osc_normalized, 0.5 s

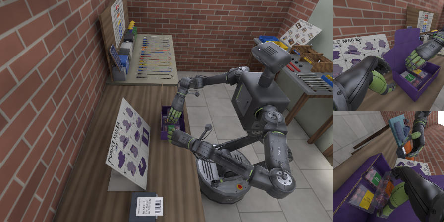R 512 5 108, 44 1 -90, 0 100 1, 96, tips 15 -18 119, 21 108 121, 4 104 126, -12 105 122, -28 102 103. L 496 205 161, 5 -66 -75, -90 29 -31, 40, tips 15 -19 125, 21 -75 125, 4 -74 125, -12 -75 122, -28 -77 109. Base. Camera 595 815 905, -4 -73 -68, -100 1 4

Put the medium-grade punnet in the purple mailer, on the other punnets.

[0.004, 0.015, -0.308, 0.000, 0.000, 0.000, -0.97, 0.000, 0.000, 0.000, 0.000, 0.000, 0.000, 0.000, 0.000, 0.000, 0.000, 0.000, 0.000, 0.000, 0.000, 0.000, 0.121, 0.088, 0.023, -0.341, 0.195, 0.425, 0.16, 0.000, 0.000, 0.000, 0.000, 0.000, 0.000, 0.000, 0.000, 0.000, 0.000, 0.000, 0.000, 0.000, 0.000, 0.000, 0.000, 0.000, 0.000]
